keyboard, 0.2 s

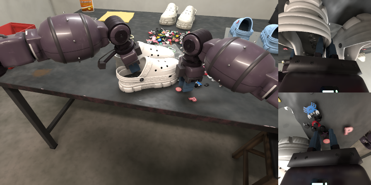R 180 383 455, 1 100 -1, 21 -1 -98, 26. L -19 342 520, 29 93 25, -30 -16 94, 12. Camera 404, 0 68 73, 100 0 0

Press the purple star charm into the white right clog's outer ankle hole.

R> x26 L> x12
